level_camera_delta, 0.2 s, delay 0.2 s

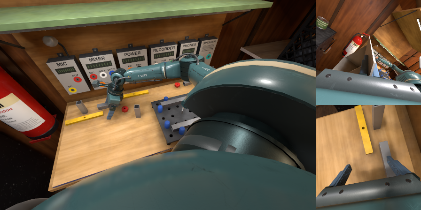R -261 498 419, -47 87 -14, -32 -1 95, 104. L -554 140 -309, -6 1 100, 88 -48 6, 3. Base. Head -49 48. Camera 550, 0 74 67, 100 0 0

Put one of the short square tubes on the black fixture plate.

R510488503499500499499 L500499501501500500498 B500500500
